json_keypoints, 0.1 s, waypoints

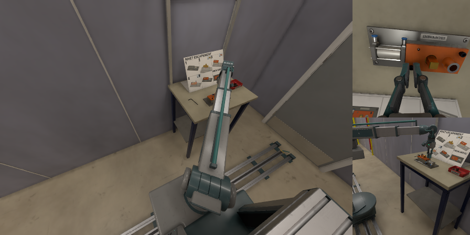R 614 -548 915, 0 0 -100, -14 99 0, 8. Base. Camera 24 137 1558, 58 -27 -77, -43 -90 0
{"arm": {"points": [613.7, -547.6, 1034.6, 615.9, -561.8, 914.7, 612.1, -534.3, 914.5]}, "base": [0.0, 0.0, 0.000]}

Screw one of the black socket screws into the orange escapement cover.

{"arm": {"points": [613.6, -547.5, 1035.1, 616.4, -565.2, 915.1, 611.2, -530.7, 915.0]}, "base": [0.1, 0.1, 0.000]}
